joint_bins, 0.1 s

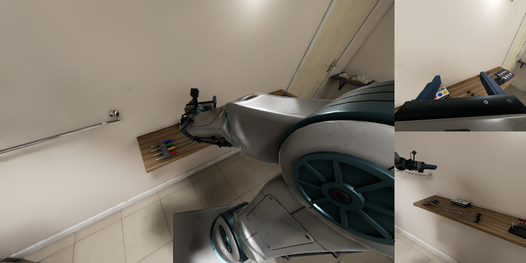R joints -14 -8 10 139 -119 49 -54, 518 41 371, 94 -32 -13, -28 -93 23, 88. Torso joints 571. Base. Camera 4 139 686, 71 -9 -70, -13 -99 0

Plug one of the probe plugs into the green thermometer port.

132 139 124 120 132 121 131 178 128 128 128 128
